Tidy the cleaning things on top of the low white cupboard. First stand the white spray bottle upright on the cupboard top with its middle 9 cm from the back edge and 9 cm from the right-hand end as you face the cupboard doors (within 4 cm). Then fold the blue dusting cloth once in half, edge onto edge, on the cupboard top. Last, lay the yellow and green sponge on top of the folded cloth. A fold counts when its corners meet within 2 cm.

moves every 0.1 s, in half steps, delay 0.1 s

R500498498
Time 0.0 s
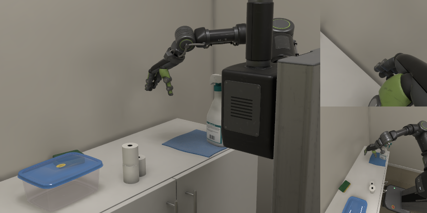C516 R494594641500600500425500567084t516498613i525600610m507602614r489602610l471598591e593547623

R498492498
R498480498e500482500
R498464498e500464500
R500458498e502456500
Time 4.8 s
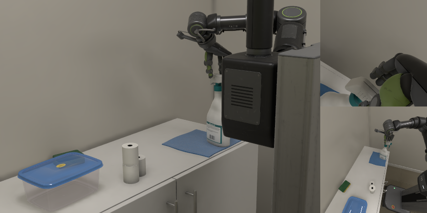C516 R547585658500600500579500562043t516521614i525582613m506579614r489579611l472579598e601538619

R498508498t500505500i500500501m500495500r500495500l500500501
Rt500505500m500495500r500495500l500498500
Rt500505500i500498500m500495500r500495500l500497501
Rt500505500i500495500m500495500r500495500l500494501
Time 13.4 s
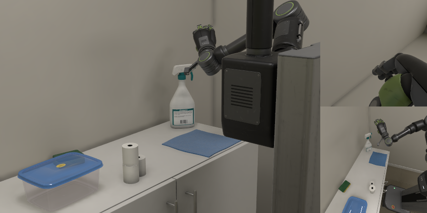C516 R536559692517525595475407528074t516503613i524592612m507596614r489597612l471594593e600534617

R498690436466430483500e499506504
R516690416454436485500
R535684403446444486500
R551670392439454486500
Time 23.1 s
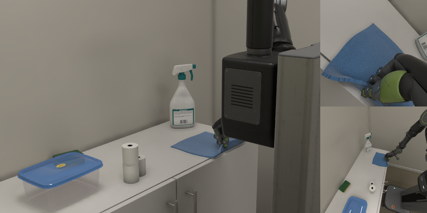C516 R551645639514598487427519565005t523543614i525558612m507570614r489569611l472571599e581522612

R472492521478500476500
R462488527487500485500
R452486536
R442484540498500498500
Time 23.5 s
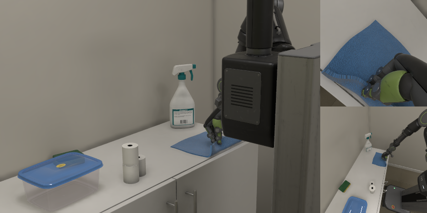C516 R545643643527593475431537562005t523543614i525558612m507570614r489569611l472571599e579524613

R433484540
R429486541
R426486545
R428488547
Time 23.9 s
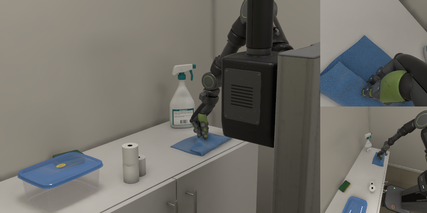C516 R533641651528592474431538562005t523543614i525559612m507570614r489569611l472571599e574527616

R432490548
R445504541
R460518531
R476532518
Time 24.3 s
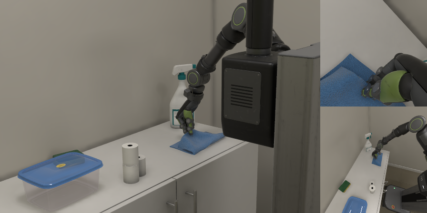C516 R522640659528592474431538562005t523543614i525559612m507570614r489569611l472571599e568533619

R486536510
R493526503
hold
hold
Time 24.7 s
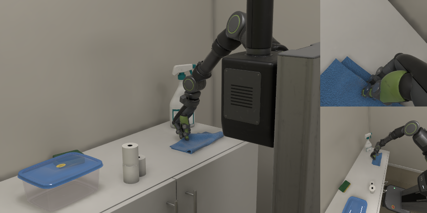C516 R518646662528592474431538562005t523543613i525559612m507570614r489569611l472571599e564540622

hold
R500498498
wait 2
R506490503502508500500
R512482510502516500500
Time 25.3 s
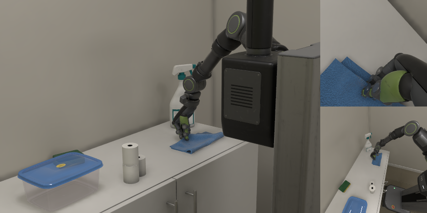C516 R518646662528593474431538562005t523543613i525559612m507570614r489569611l472571599e564540622

R515482517500524500500
R515494519500526500500
R509508516500520500500
R506516511500512500500
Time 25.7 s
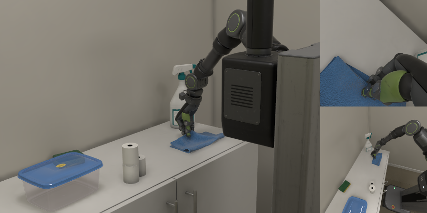C516 R521644666523593471441537572005t523543613i525559612m507570614r489569611l472571599e564538621

R501512504500506500500
hold
hold
hold
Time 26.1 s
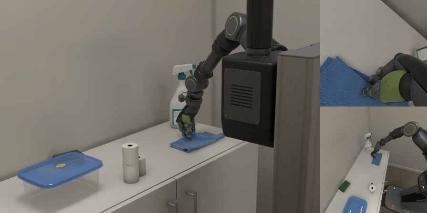C516 R521646667522593470444537574005t523543613i525559612m507570614r489569611l472571599e563540621

hold
hold
R503498496
hold
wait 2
